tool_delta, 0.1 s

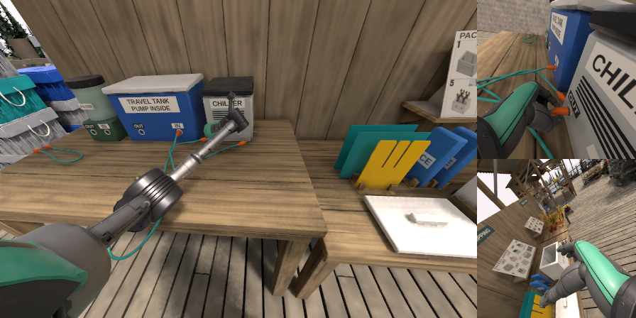R 462 -104 17, 33 39 86, 92 7 -38, 96, tips 15 -12 123, 21 106 124, 4 106 125, -13 107 122, -28 104 102. L -122 357 643, -1 71 70, 100 0 2, 5, tips 11 -34 124, 15 -64 127, 7 -45 62, -10 -43 56, -22 -42 51. Base. Head 20 30. Camera 424, -3 62 78, 100 6 0

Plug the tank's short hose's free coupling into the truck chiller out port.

R500500500 L493499498496507503501t501501499i500500499m500500501r500500500l500500500 B500500500
